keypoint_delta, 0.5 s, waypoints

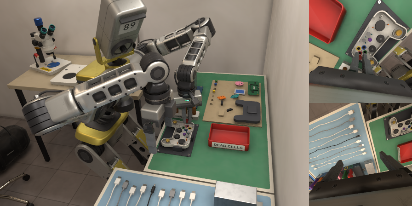R -26 490 588, 0 100 0, 39 0 92, 110. L 73 673 897, -1 100 0, -100 -1 -6, 11. Base. Camera 738, -5 54 84, 100 9 0

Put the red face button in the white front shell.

R500500500 L501508500504500500495500499
